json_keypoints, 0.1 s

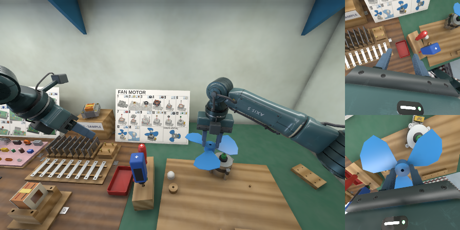R 514 -115 212, -2 -1 -100, -14 -99 1, 36. L 446 288 311, 44 -25 -86, -50 -86 0, 56. Base. Camera 119 5 586, 84 4 -54, 5 -100 0
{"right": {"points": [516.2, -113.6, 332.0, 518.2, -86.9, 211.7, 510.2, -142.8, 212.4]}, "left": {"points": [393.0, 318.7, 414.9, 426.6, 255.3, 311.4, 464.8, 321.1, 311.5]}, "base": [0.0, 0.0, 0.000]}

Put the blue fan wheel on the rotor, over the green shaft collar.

{"right": {"points": [529.1, -135.8, 340.1, 527.5, -111.0, 220.0, 528.7, -161.6, 220.1]}, "left": {"points": [393.0, 318.7, 415.0, 426.5, 255.3, 311.6, 464.8, 321.1, 311.6]}, "base": [0.0, 0.1, 0.000]}
